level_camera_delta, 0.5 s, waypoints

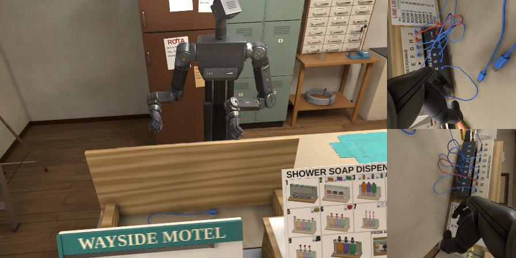R -259 867 1321, -50 68 -53, 73 0 -69, 16, tips 14 19 91, 14 60 91, 5 37 62, -8 34 55, -18 33 50. L 226 908 1297, 59 68 -43, 59 0 81, 15, tips 14 -20 91, 14 -59 92, 5 -36 63, -8 -34 55, -18 -33 50. Base. Camera 1019, -2 54 84, 100 4 0

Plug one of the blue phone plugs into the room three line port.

R501500498500500500500t500500500i499501500m500500499r500500500l500500500 L500500499500501500500t500500500i500501500m500500499r500500500l500500500 B519531421
